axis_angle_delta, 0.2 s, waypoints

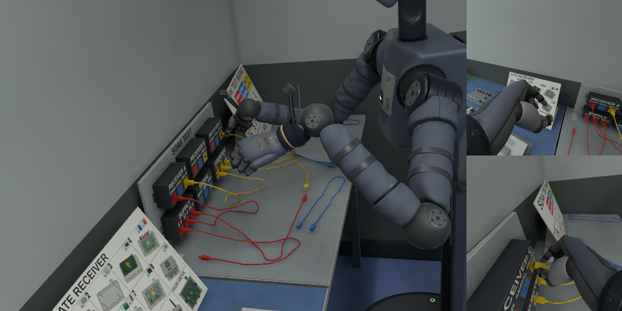R 603 -412 178, 62 -24 -74, -38 -92 -2, 2, tips 14 35 124, 16 58 126, 7 45 62, -10 43 56, -22 42 51. L 531 276 385, 41 -52 -75, -89 -40 -21, 11, tips 15 -29 124, 15 -65 126, 6 -44 74, -10 -40 66, -21 -39 60. Base. Camera 473 1423 953, 6 -90 -43, -99 0 -15

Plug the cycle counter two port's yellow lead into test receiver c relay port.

right position: 0.8 -0.2 -0.2; rotation: 0.07 -0.18 0.98 0.3; gripper: 0.0; thumb: 0.6 2.8 -1.2; index: 0.6 -3.0 -1.6; middle: 0.0 0.0 0.0; ring: 0.0 0.0 0.0; little: 0.0 0.0 0.1
left position: 0.2 -0.1 -0.1; rotation: 0.32 0.94 -0.07 0.1; gripper: 1.0; thumb: 0.0 0.0 0.0; index: 0.0 0.0 0.0; middle: 0.0 0.0 0.0; ring: 0.0 0.0 0.0; little: 0.0 0.0 0.0
base: 0.0 0.0 0.0
